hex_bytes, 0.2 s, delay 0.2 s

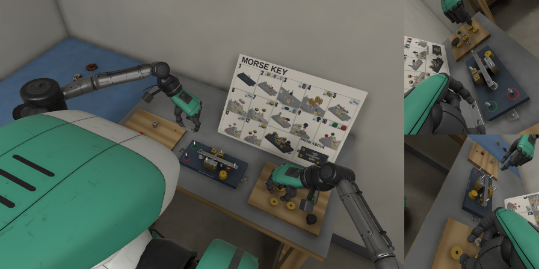R 230 772 417, 0 100 0, -77 0 64, 10, tips 16 29 124, 15 65 125, 6 43 74, -10 40 66, -21 39 59. L -42 749 664, -1 100 0, -90 0 45, 24, tips 15 -20 124, 15 -74 125, 6 -45 63, -11 -43 56, -22 -42 50. Base. Camera 849, 0 77 64, 100 -1 0

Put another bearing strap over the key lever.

800800800800800800E3B80080080080080080080080080080080080080080080082F68B8007EF7EB817E77800800800800800800800800800800800800800800800800800800
